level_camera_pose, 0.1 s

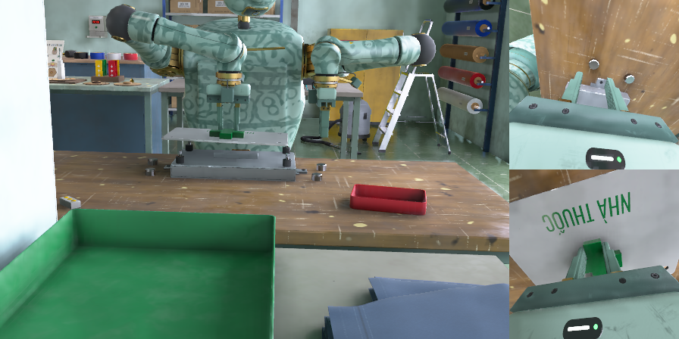R -65 264 1529, 0 100 0, 100 0 -6, 30. L 194 268 1555, 0 100 0, -4 0 -100, 42. Base. Camera 377, 1 24 97, 100 -2 0
R484566632500600500600500494030 L548567639500600500496500400042 B500500500

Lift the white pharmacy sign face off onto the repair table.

R471565631500600500598500480020 L548567639501600499496499400042
